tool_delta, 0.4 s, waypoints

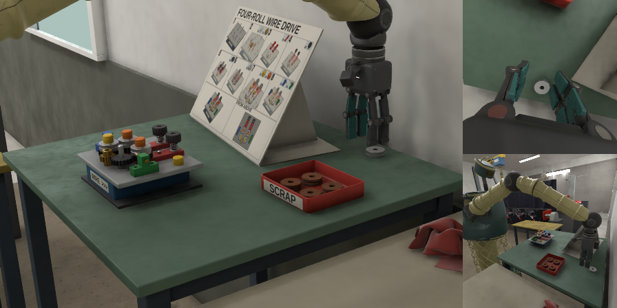R 250 456 1373, 0 100 -1, -51 1 86, 49. Base. Camera 1379, -2 34 94, 100 5 0

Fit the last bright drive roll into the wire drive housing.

R461517519500499500500 B500500500
